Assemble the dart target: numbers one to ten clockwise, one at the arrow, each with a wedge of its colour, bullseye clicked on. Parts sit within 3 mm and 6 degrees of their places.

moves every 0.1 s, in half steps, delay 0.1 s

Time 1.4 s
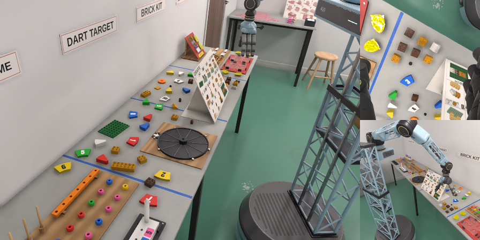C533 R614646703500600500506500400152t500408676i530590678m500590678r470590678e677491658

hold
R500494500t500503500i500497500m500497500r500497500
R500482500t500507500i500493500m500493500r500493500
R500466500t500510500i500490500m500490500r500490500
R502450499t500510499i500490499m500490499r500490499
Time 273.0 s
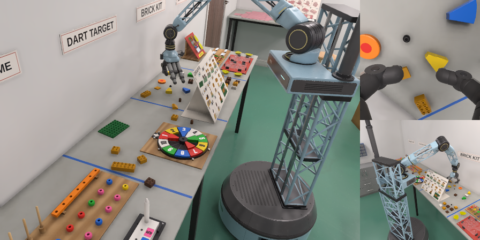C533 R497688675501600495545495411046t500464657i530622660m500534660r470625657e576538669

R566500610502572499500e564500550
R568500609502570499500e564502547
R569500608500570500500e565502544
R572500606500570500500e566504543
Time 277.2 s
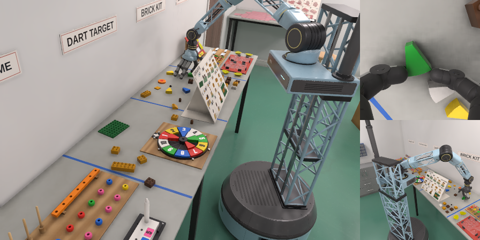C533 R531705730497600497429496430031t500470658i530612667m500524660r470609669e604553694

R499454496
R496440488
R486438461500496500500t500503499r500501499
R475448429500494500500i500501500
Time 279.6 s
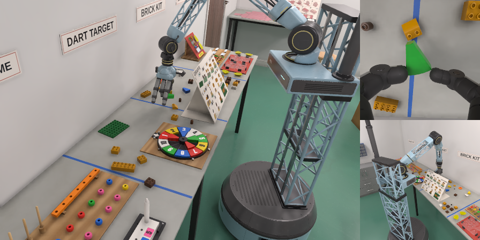C533 R491689609500600498469498405031t500470658i530610668m500524660r470610668e558528638

R487498371500476500500
R495498372502474499500
R504498370503472500500
R511500370502470499500
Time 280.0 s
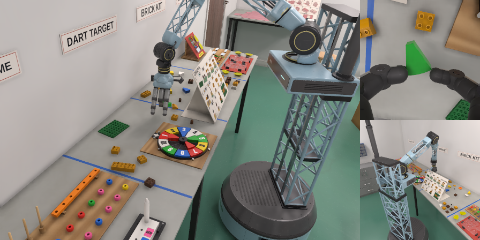C533 R489689583501600499486499401031t500470658i530610668m500524660r470610668e551530623

R518498373500468500500
R522500375500468500500
R527500374500468500500e482508431
R531500373502466499500e484510430
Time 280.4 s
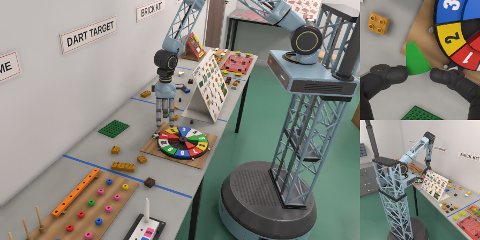C533 R492689557501600500508500400031t500470658i530610668m500524660r470610668e546530608

R534500374500464500500e485510429
R536500377501464502500e488510427
R539502377500464500500
R538506383500466500500
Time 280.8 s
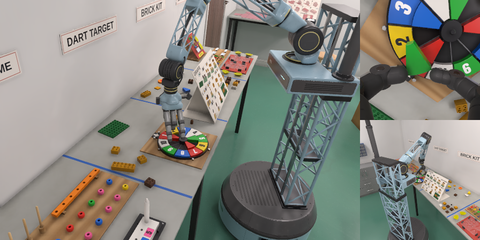C533 R499689531501600502533501406031t500470658i530610668m500524660r470610668e543532593

R532520402500470500500
R524530425500478500500
R514534458500488500500
R504526485
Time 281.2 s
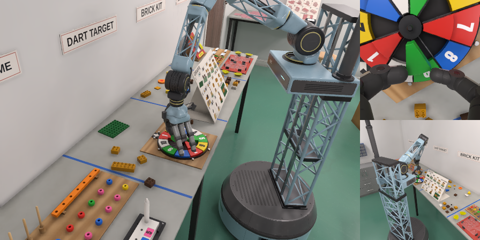C533 R504693513501600503550502413031t500470658i530610668m500524660r470610668e540537580

R500514500
hold
hold
hold
hold
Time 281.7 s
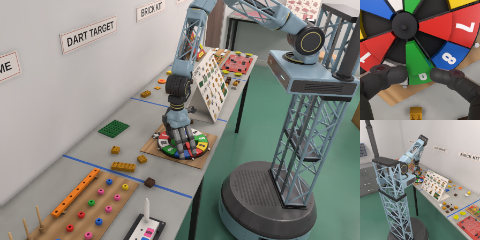C533 R505696512501600502551502414031t500470658i530610668m500524660r470610668e539540578

R500500503
R500498503
R500498503
hold
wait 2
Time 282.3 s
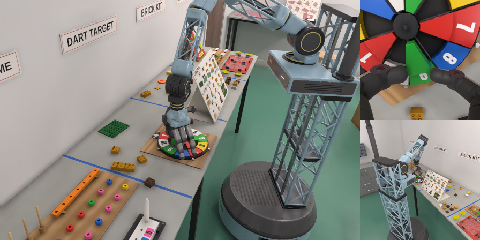C533 R505696512501600502551502414031t500470658i530610668m500524660r470610668e539540578

R499504498502498499500
R499508498503494498500
R499510498
R500510500
R501512502
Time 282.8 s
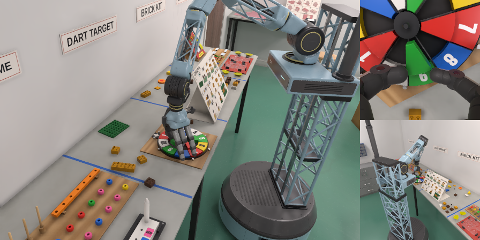C533 R504697512502600504553502415031t500470658i530610668m500524660r470610668e539542578

R501512502
R500512500
R500512500
R500512500
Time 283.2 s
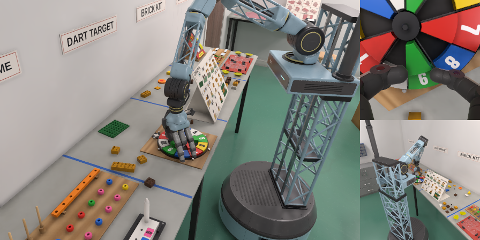C533 R504699512502600504553502415031t500470658i530610668m500524660r470610668e538543577

R500512500
R500510500
hold
R500502500
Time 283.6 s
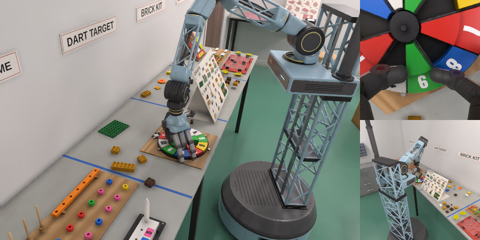C533 R504702512502600504553502415031t500470658i530610668m500524660r470610668e537545576

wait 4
R502500499
hold
hold
R500500500
hold
hold
Rt500502499m500498500
Rt500501500m500499500
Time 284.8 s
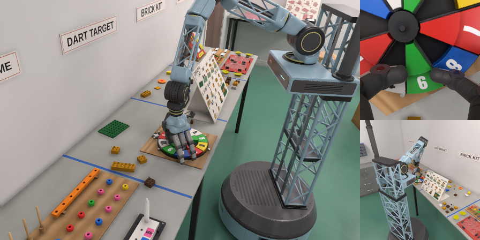C533 R504702512502600504553502415031t500470658i530610668m500524660r470610668e537545576

R500498500t500499500m500501500
hold
Rt500498500m500502500
Rt500498500i500506496m500504500r500506496
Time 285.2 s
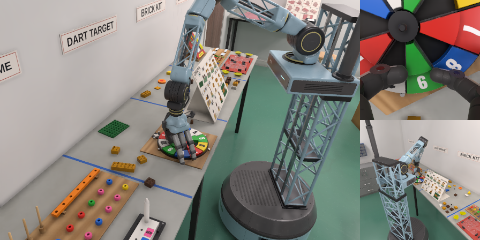C533 R504702512502600504553502415032t500470658i530610668m500525660r470610668e537545576

Rt500499500i500510493r500510493
Ri500511492r500511491
Ri500509493r500508493
Ri500506495r500505495
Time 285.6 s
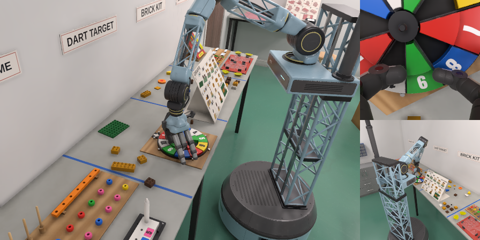C533 R504702512502600504553502415037t500469658i530620661m500529660r470620661e537545576

R500496500t500498500m500502500r500504497
R500486500t500495500m500505500
R500468503i500501499m500505500
R498450504
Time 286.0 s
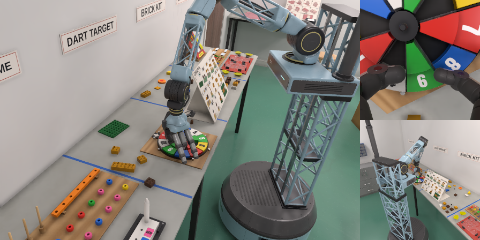C533 R504700512502600504553502415042t500466658i530624658m500531660r470625657e538544576

R494440519
R484444546502496499500
R470456577500494497500
R461476603500494497500
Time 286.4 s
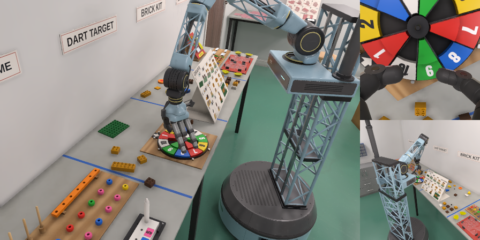C533 R502689518502600504555503416047t500464658i530624657m500534660r470625657e541537582

R459492617499494498500
R460498618499494498500
R459500620499496498500
R459500620500496497500
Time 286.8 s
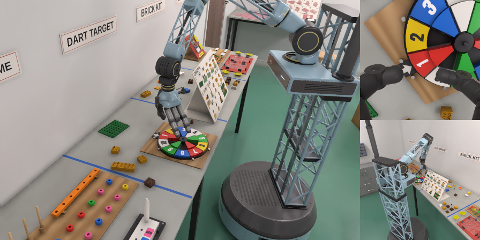C533 R494687541503600504558501419047t500464658i530624657m500534660r470625657e542535599

R460502621500496497500
R461500623500496497500
R462500624502494499500
R464500623502492499500
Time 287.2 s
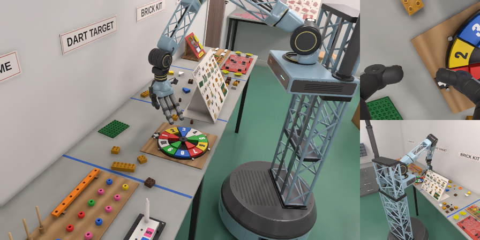C533 R487687566505600503560500420047t500464658i530624657m500534660r470624657e544537616

R465500622500490497500
R471500623500490497500
R478498625499486498500
R489496624500482497500
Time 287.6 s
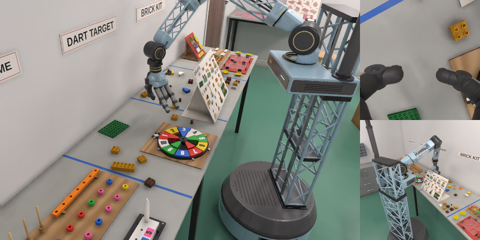C533 R480687591507600504566498425047t500464658i530624657m500534660r470624657e548541632

R502498625500480497500
R517500624502478499500
R528502623502476499500
R536502620502476499500
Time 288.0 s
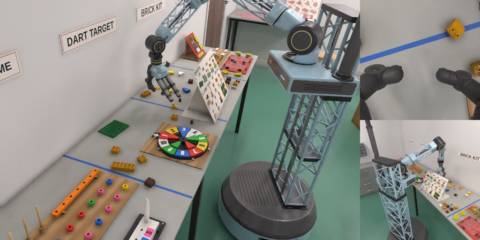C533 R482687616508600505577497436047t500464658i530624657m500534660r470624657e555543647

R539504618502476499500
R541506616500476500500
R541510614500476500500
R540520609502476499500
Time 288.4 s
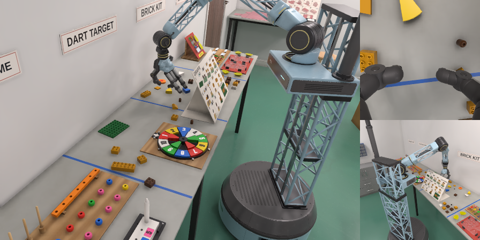C533 R490688640507600506587496450047t500464658i530624657m500534660r470624657e565542660

R533532592502480499500
R523546562502488499500
R512552533500494500500
R504544509
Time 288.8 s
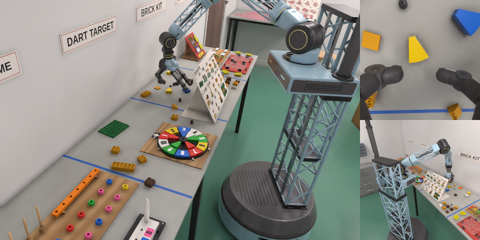C533 R496695657508599507592496461047t500464658i530624657m500534660r470624657e572546670

R500526503
R500512500
hold
hold
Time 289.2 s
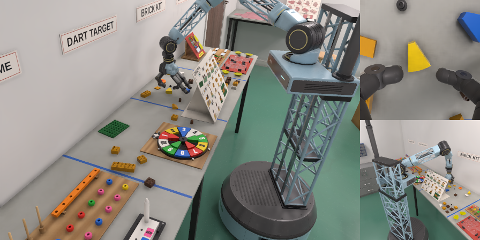C533 R496700657507599507592496462047t500464658i530624657m500534660r470624657e571550671

hold
R500506497502498499500
R500512497
R499518496
R500520500
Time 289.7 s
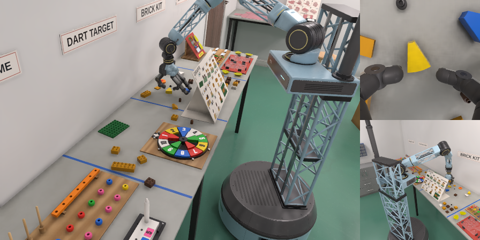C533 R496702657508599508593496462047t500464658i530624657m500534660r470624657e570551671

R502518499
R502512499
hold
hold
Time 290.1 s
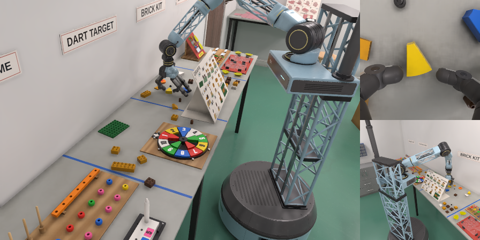C533 R497705657508599508593496462047t500464658i530624657m500534660r470624657e569553671

R500500500t500501500m500498499
Rt500504500m500494499
Rt500508500m500491500
Rt500510500m500490500
Rt500505500m500495500
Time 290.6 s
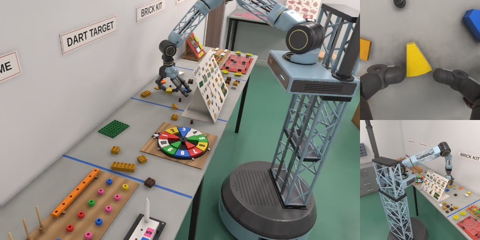C533 R497705657508599508593496462036t500468658i530624657m500528660r470624657e569553671

Rt500503500m500496500
Rt500499500i500499501m500497499
Rt500500499i500494505m500495498r500496503
Ri500493506r500493506
Rt500502499i500492506m500495498r500493506
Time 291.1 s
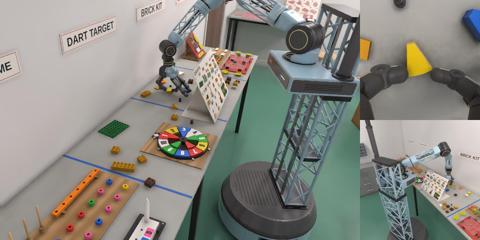C533 R497705657508599508593496462031t500471658i530623658m500525660r470623658e569553671

Ri500492506r500492506
Ri500492506r500493505
Ri500492505
Ri500493505r500494504
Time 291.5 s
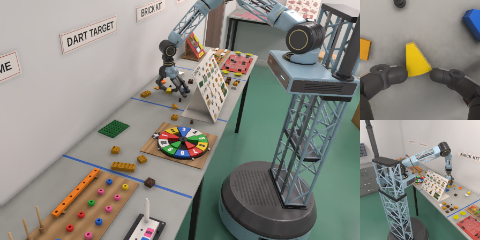C533 R497705657508599508593496462031t500470658i530613666m500524660r470614666e569553671

R500494500
R500482500500498500500
R500464500t500503499i500498501r500497502
R500446497500498500500
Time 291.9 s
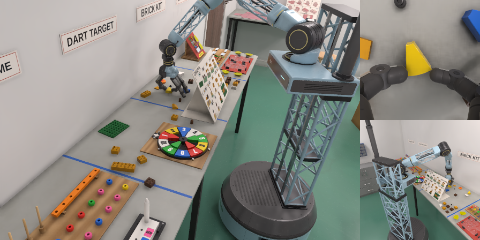C533 R496704657508599508593496463031t500470658i530607670m500524660r470608669e569552671

R502432489500490500500
R502424476500478500500
R504420462500466500500
R505422452500458500500
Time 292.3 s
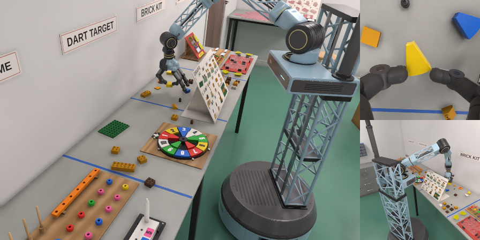C533 R497691655507599508595496470031t500470658i530605671m500524660r470607671e573543670

R505424446500450500500e525454494
R506426441499446498500e526458495
R507428438497442500500
R506430434497440500500
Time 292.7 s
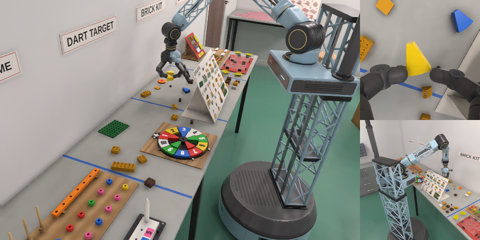C533 R498675644503599510600496503031t500470658i530605671m500524660r470607671e578533668

R506428434498440501500
R506430434499440498500
R506430434499440498500
R508430432499440498500
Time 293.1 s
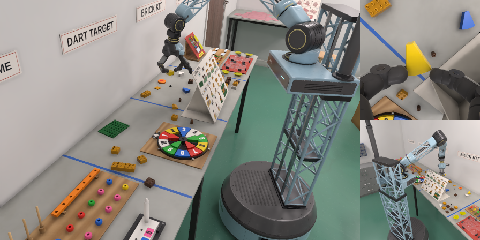C533 R499661631499599510590496544031t500470658i530605671m500524660r470607671e583524665

R506428434497440500500
R509430434497438500500
R505434432499436498500
R507438428499434498500
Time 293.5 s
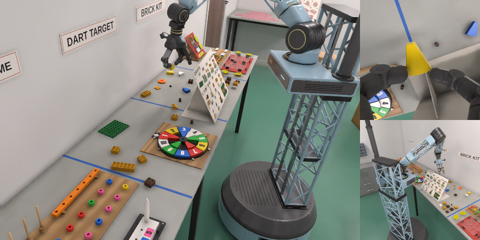C533 R500647617496600508563497578031t500470658i530605671m500524660r470607671e587519664

R506450424499432498500
R507464425499430498500
R508486422499428498500
R506506421499428498500
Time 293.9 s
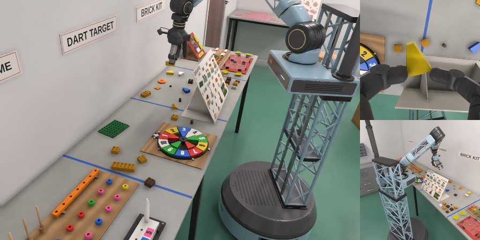C533 R501636602493600505520496598031t500470658i530605671m500524660r470607671e588517663

R506526421497428500500
R506542424499430498500
R506556426499432498500
R507566428500436500500
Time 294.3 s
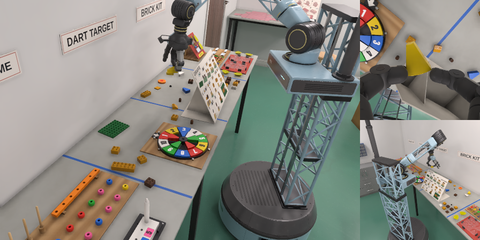C533 R502640587493600501469497595031t500470658i530605671m500524660r470607671e580525663

R508570432500438500500
R507570435500440500500e443568487
R506570434500440500500
R506570434500440500500
